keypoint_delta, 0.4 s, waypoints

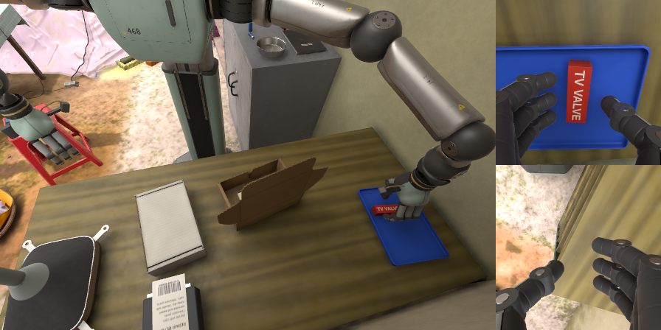R -535 532 404, 11 99 -7, 71 -13 -69, 30, tips 0 -24 145, 23 23 146, 0 23 146, -23 23 146. L 451 617 280, 4 100 1, -5 -1 100, 46, tips 0 33 145, 23 -31 146, 0 -31 147, -23 -31 147. Base. Camera 674, 2 82 57, 100 -2 0

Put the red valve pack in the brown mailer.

R500500501504499496497500503t500500500i500500500m500500500r500500500 L505529499506500493505499506t500496499i500502500m500503500r500503500 B500500500
